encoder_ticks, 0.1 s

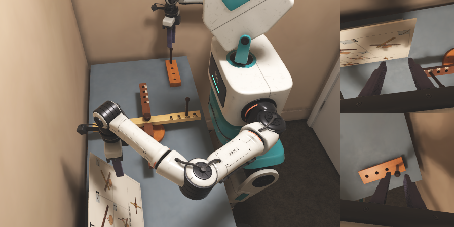R joints 84 118 -80 116 -86 93 26, 220 -556 166, 0 0 -100, -48 -88 0, 34. L joints 101 36 -87 82 -82 101 -133, 521 200 240, 0 0 -100, -2 -100 0, 56. Torso joints 327. Base. Camera 439 789 1143, -10 -66 -75, -99 16 0
3004,3394,1134,3363,1075,3104,2344,34,3194,2452,1061,2984,1111,3192,531,56,327,0,0,2048

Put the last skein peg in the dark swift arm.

2994,3396,1104,3366,1062,3067,2344,34,3194,2452,1061,2984,1111,3192,531,56,327,0,0,2048
